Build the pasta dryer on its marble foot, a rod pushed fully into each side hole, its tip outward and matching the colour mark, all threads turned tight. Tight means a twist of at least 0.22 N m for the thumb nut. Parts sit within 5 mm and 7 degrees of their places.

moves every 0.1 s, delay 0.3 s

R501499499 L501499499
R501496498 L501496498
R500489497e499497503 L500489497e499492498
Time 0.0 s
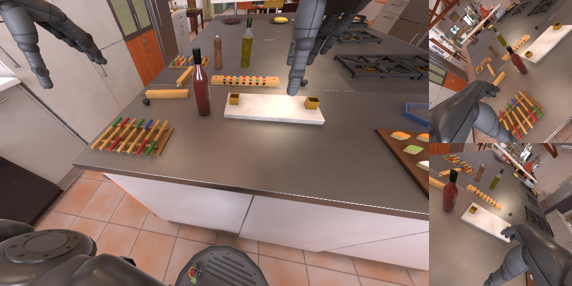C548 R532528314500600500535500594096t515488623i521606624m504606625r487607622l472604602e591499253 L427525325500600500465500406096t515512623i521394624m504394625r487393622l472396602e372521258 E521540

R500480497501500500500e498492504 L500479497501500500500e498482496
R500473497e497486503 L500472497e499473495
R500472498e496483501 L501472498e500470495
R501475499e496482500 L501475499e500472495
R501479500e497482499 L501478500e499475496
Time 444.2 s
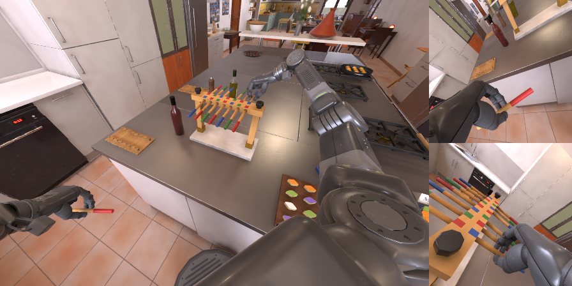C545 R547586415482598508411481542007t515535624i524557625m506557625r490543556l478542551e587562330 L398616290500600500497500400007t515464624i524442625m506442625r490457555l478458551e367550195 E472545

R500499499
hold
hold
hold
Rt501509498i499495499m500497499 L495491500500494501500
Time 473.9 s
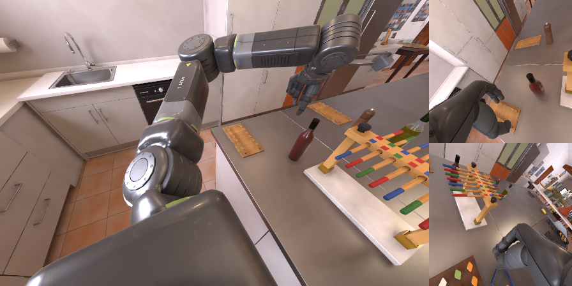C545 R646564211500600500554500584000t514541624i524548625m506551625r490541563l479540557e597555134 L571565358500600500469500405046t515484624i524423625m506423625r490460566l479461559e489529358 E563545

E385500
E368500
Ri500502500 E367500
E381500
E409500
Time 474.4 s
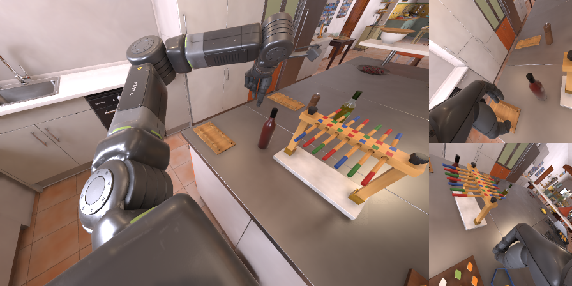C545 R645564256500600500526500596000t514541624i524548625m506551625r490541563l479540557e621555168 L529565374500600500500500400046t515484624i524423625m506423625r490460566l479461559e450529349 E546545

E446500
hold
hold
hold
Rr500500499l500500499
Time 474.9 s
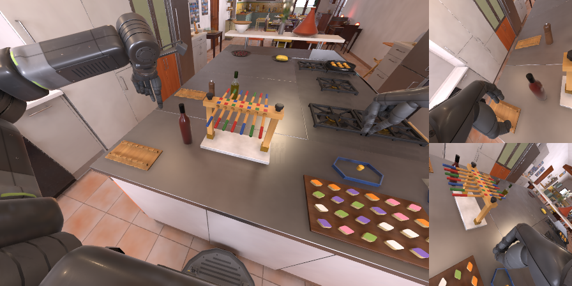C545 R606564331500600500469500595000t514541624i523548625m506551625r490541563l479540557e634555244 L444565366500600500555500416046t515484624i524423625m506423625r490460566l479461559e392529302 E512545

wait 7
Ri501502500
hold
L502499501
L508499507
Rr500500501l501500501 L518500517
L531501529
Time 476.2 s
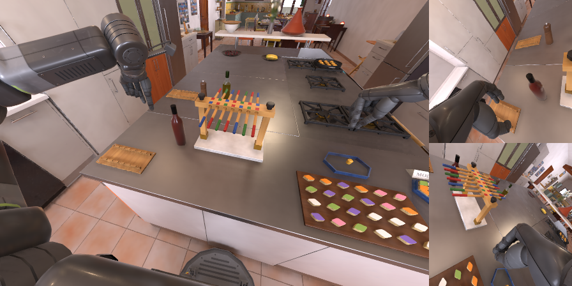C545 R603564334500600500466500594000t514541624i524548625m506551625r490540562l478540556e633555249 L440565364500600500557500418046t515484624i524423625m506423625r490460566l479461559e390529299 E511545

L540501539
L546502544e553494531
L547502546e558495528
L547501545
L546501544
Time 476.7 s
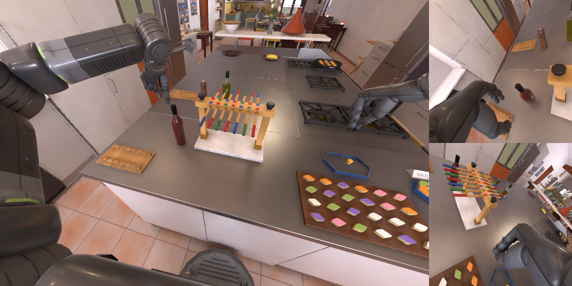C545 R603564334500600500466500594000t514541624i524548625m506551625r490540563l479540557e634555249 L454565377500600499557499418046t515484624i524423625m506423625r490460566l479461559e402528308 E511545

L544501543
L538501538
L526500526502501500500
L514499514
L504498506
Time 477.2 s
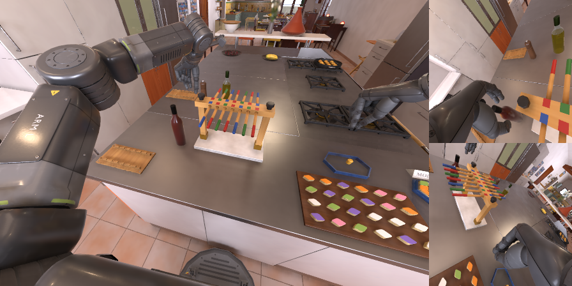C545 R603564334500600500466500594000t514541624i524548625m506551625r490540563l479540557e633555248 L477567400500600498557499418046t515484624i524423625m506423625r490460566l479461559e434528320 E511545

L499499501
hold
hold
hold
hold
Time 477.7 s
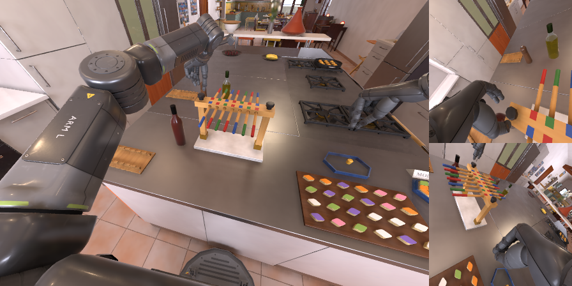C545 R602564334500600500466500594000t514541624i524548625m506551625r490540563l479540557e633555248 L483567406500600500556500417046t515484624i524423625m506423625r490460566l479461559e449531322 E511545

hold
hold
hold
hold
L498500499
L499509499
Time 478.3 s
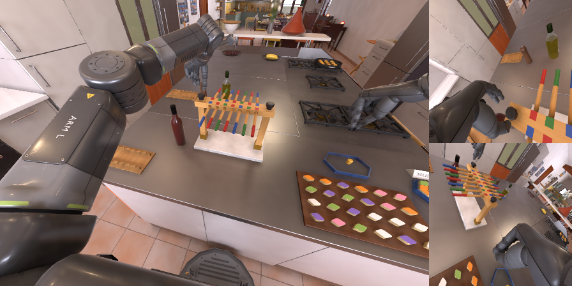C545 R603564334500600500466500594000t514541624i524548625m506551625r490540563l479540557e633555248 L483567406500600500556500417046t515484624i524423625m506423625r490460566l479461559e449531322 E511545

L500519499t500497500i500502500m500503500
L500525499t500496500m500502500
L499523499t501489499i500505500m500505499r500500498l500499498e496509502
L499516499t500496500m500504500r499500500l501500500e498506501
L499508498t500493500i500508500m500509500l500500501e500503501
Lt499501500m500505500r500500501e501501500
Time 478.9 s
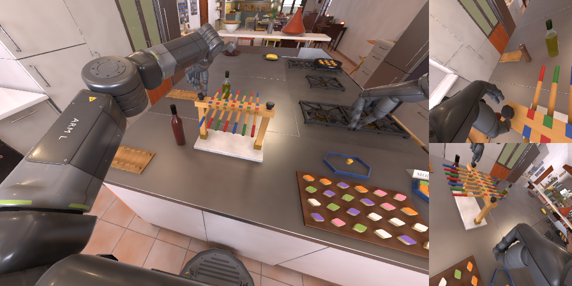C545 R603564334500600500466500594000t514541624i524548625m506551625r490540563l479540557e633555248 L483575406500600500557500418041t515480624i524425625m506425625r490460566l479461559e447535323 E511545

Lt501489497i499504499m500503498r500500499l500500499
Lt502477492i499507497m500507496r500500497l501500497
Lt503469489i498512496m500511495
Lt502472490r500500497l501499497
Lt502471489i498515496m499514495r500500497
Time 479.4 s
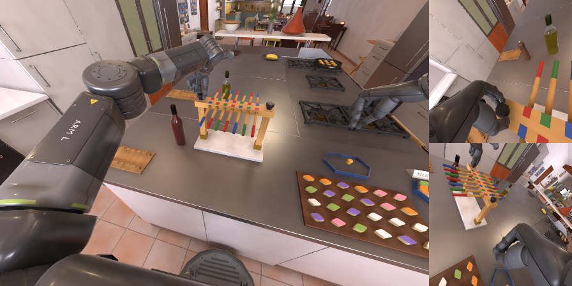C545 R603564334500600500466500594000t514541624i524548625m506551625r490540563l479540557e633555248 L483578406500600500557500418029t515475624i524432625m506432625r490460566l478461559e447535323 E511545

Li498516496m499515495l501500498
Lt503471489r500500497l500500498
Lm500514495l500500498
L498499499500504499500t502476492i499511497m500510496r500499497l500500498
L498499499500509499500t502478493i499510497m500509497l500499498
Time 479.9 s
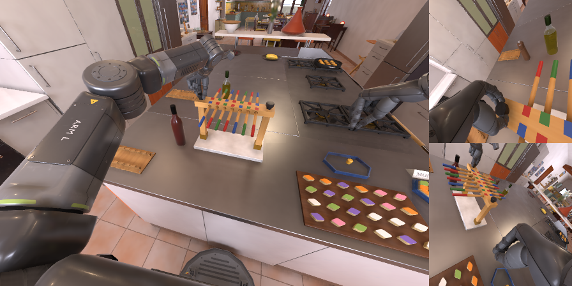C545 R603564334500600500466500594000t514541624i524548625m506551625r490540563l479540557e633555248 L483578406500600500556500417025t515472623i523432625m506432624r490460561l479460555e447535323 E511545

L497499499500512500500t502474491i499512496m500511496r500499498
L496499499500512500500t501471490i498514496m500513496r500499498l500499499
L497499499500512500500t500470488i498515495m500513495l500499499
L497499499501513500500r500499499
L497499499501513500500t497470488r500498499
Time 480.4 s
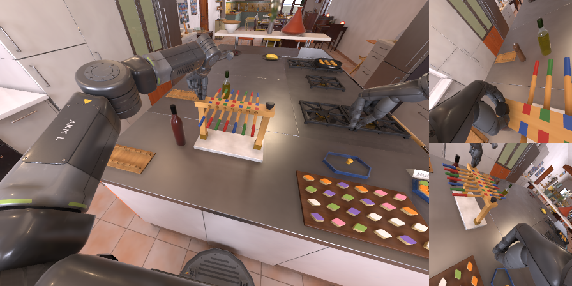C545 R603564334500600500466500594000t514541624i524548625m506551625r490540563l479540557e633555248 L483578406500600500546500411025t518472624i524432625m506433624r490459557l478459552e441535323 E511545

L498499499500513500500
L498499499500510500500t494471488i499516495
L498499499500507500500
L499499499500505499500t492471489m500511496
L499499500500505499500
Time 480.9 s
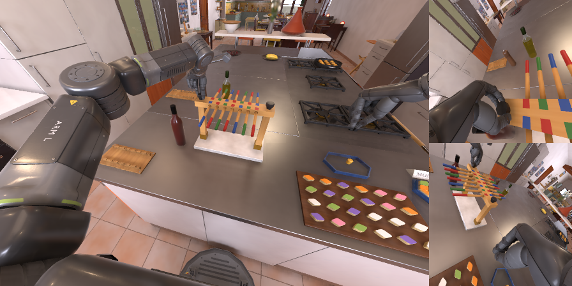C545 R603564334500600500466500594000t514541624i524548625m506551625r490540563l479540557e633555248 L483578406500600500529500404024t522472624i523431625m505434624r490457556l478458551e436535323 E511545

L498499499500505500500t491471488
L498499499500505500500
Ri500502500 L498499499500505500500t489471488
L498499499500499500500
L498499499500498500500
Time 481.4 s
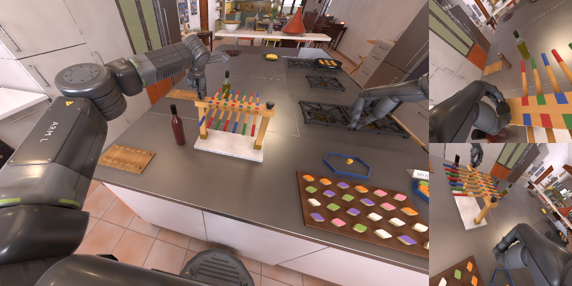C545 R603564334500600500466500594000t514541624i524548625m506551625r490540563l479540557e633555248 L483578406500600500520500402024t522472624i523431625m505434624r490457556l478458551e434536322 E511545

L498499499
Lt489471488m501511495
Rr500500499l500500499
hold
Lt488471488
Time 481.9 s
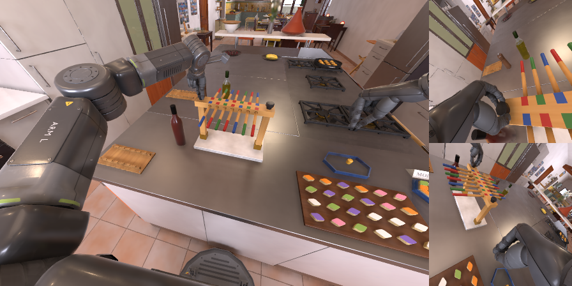C545 R603564334500600500466500594000t514541624i523548625m506551625r490540563l479540557e633555248 L483578406500600500520500402024t520472624i524432625m505434624r490457556l478458551e433536322 E511545

hold
hold
hold
Lt488471488i499515496m501512495
R495499502t501502499i501505501m500501500 Lt495486496i499508498m501506498
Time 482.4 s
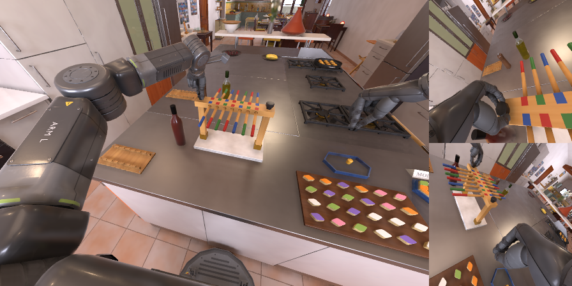C545 R603564334500600500466500594000t514541624i523548625m506551625r490540562l479540556e633555248 L483578406500600500520500402024t519472624i524432625m505433624r490457556l478458551e433536322 E511545

R490499509t500490501i502514502m501511501r500500502l500500501 Lt501500500i499500500m500501500
R481499520500499500500t500478500i502523502m500521500l500500502 Lt500501500i499499500m500499500
R472500531500498500500t500475500i502524500m500517500r500500502 Lt499501500i500498500m500498500
R464501540500498500500t501483499i499515499m500515499r500500502l500500502 Lt498501500i500498500m500497500
R459501545500498500500i499509499m500508500 Lt498501499i500497500m500497500
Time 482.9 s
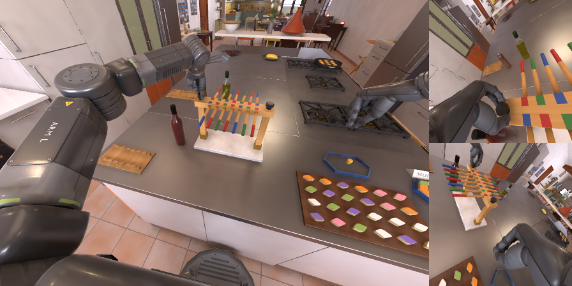C545 R601564335500600500466500594000t514540624i524552626m506554626r490540563l478540557e632555250 L483578406500600500520500402026t519473624i524432625m505433625r490457556l478458551e433536323 E511545

R457500547501498500500i499504499 L499496499t497509499i500492500m500492500r500502504l501502502
R458501546501498499500t501500500i499502499l501499500 L499490498t496510499m501494500l501503503
R459500546501498499500l501499500 L500482498t496502501i500507501m501506501r500502510l501502508
R459501546501498500500 L500474498t498500501i500511501m501511501
R459500545501498500500e456487537 L500473498i500512500m500511500
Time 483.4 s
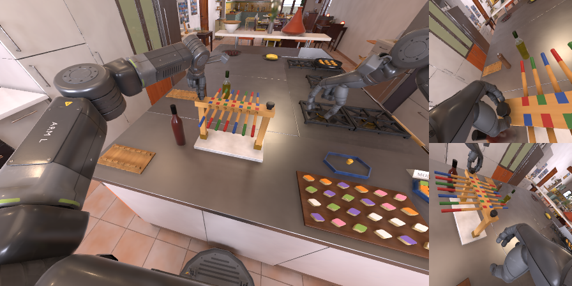C545 R584565355500600500463500593046t515516624i524577626m506577625r490540566l478540559e621554271 L483578406500600500519500402036t518478624i524427625m505428625r490458557l478459551e434536322 E511545

R462501542501498500500 L499480498t500493500i500502499m500501499r500500501
R469500535 L499489498t501481497i499505498m500504498r500500498l500500499
R478501524501499500500 Lt500496500i500503500m500502500r499500500l500500501
R488499513 Lt500497501l500500501
L500498498t500500501r500500501l500500501
